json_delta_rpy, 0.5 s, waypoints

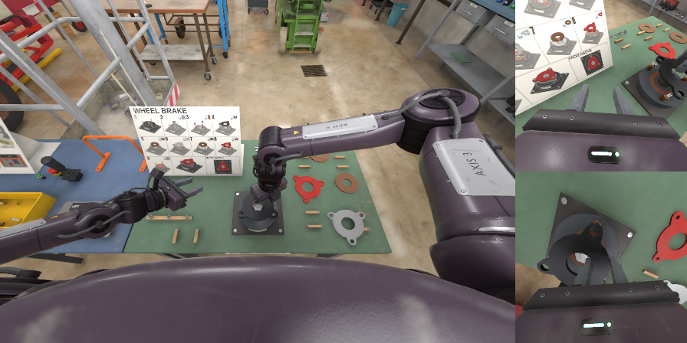R 388 -34 105, 1 0 -100, 50 -86 0, 33. L 430 229 137, 64 -50 -59, -62 -79 0, 46. Base. Head 0 57. Camera 126 2 704, 54 0 -84, 0 -100 0

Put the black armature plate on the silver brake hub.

{"right": {"position": {"x": -0.9, "y": 0.1, "z": -7.5}, "rotation": {"roll": 1.0, "pitch": 0.0, "yaw": 0.2}, "grip": 0.21}, "left": {"position": {"x": 0.0, "y": 0.0, "z": -0.3}, "rotation": {"roll": 0.1, "pitch": 0.0, "yaw": 0.0}}, "base": {"forward": -0.2, "left": 0.1, "turn_left": 0.0}}
